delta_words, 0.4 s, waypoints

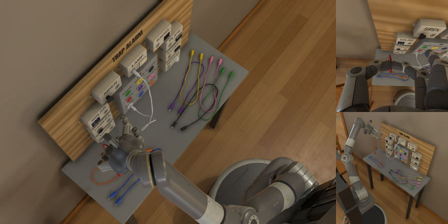R -154 1076 323, -50 75 43, 63 -3 78, 0, tips 0 -13 158, 30 94 176, 0 7 161, -30 95 176. Base. Camera 1490, 2 92 38, 100 -3 0

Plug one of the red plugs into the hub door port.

R right 0t500504497i500500500m500492495r500499500 B500500500
